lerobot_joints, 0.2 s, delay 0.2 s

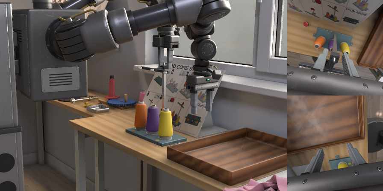R joints 111 31 -118 105 -69 13 -116, 521 -246 166, 0 0 -100, -99 -14 0, 60. L joints 123 -1 -115 82 -69 36 1, 543 27 288, 0 0 -100, 15 -99 0, 38. Torso joints 690. Base. Camera -324 -1345 482, 48 86 -19, 87 -49 1
{"right_j1.pos": 111.2, "right_j2.pos": 31.0, "right_j3.pos": -118.1, "right_j4.pos": 105.3, "right_j5.pos": -69.2, "right_j6.pos": 12.8, "right_j7.pos": -115.5, "right_grip.pos": 55, "left_j1.pos": 122.5, "left_j2.pos": -0.8, "left_j3.pos": -115.0, "left_j4.pos": 82.1, "left_j5.pos": -69.3, "left_j6.pos": 35.5, "left_j7.pos": 1.1, "left_grip.pos": 34, "t1.pos": 690.1, "forward.pos": 0.0, "left.pos": 0.0, "turn_left.pos": 0.0}

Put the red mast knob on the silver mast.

{"right_j1.pos": 111.2, "right_j2.pos": 31.1, "right_j3.pos": -118.1, "right_j4.pos": 105.5, "right_j5.pos": -69.2, "right_j6.pos": 12.7, "right_j7.pos": -115.4, "right_grip.pos": 55, "left_j1.pos": 127.2, "left_j2.pos": -1.1, "left_j3.pos": -116.0, "left_j4.pos": 80.2, "left_j5.pos": -70.4, "left_j6.pos": 40.9, "left_j7.pos": -1.3, "left_grip.pos": 34, "t1.pos": 690.2, "forward.pos": 0.1, "left.pos": 0.0, "turn_left.pos": 0.0}
